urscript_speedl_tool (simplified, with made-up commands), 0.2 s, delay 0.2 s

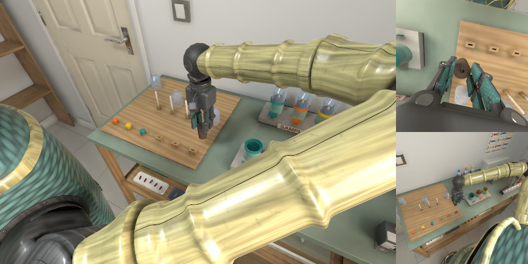R -9 506 555, 0 100 0, -82 0 57, 34. Camera 627, -3 70 71, 100 5 0

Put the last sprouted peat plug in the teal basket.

speedl(in_tool([-0.002, -0.085, -0.035, -0.01, 0.00, -0.69]), a=5)
rq_move(184)
